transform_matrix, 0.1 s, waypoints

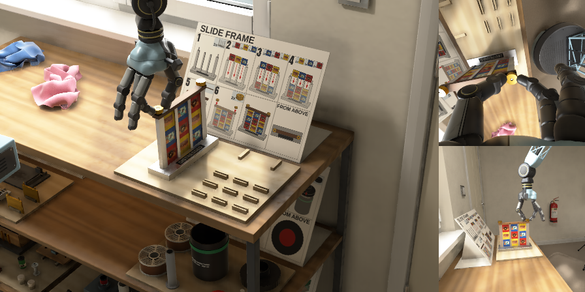R 512 -263 217, 1 -1 -100, -93 37 -1, 19, tips 0 -22 176, 30 94 177, 0 20 178, -30 95 176. Camera -780 -1180 1075, 73 42 -53, 48 -88 -3
matrix: -0.374 -0.928 0.006 0.512 -0.928 0.374 -0.006 -0.263 0.003 -0.008 -1.000 0.217; gripper: 0.019; thumb: 0.000 -0.022 0.176; index: 0.030 0.094 0.177; middle: 0.000 0.020 0.178; ring: -0.030 0.095 0.176

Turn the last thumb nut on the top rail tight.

matrix: -0.390 -0.921 0.006 0.512 -0.921 0.390 -0.006 -0.263 0.003 -0.008 -1.000 0.219; gripper: 0.005; thumb: 0.000 -0.014 0.173; middle: 0.000 0.008 0.174
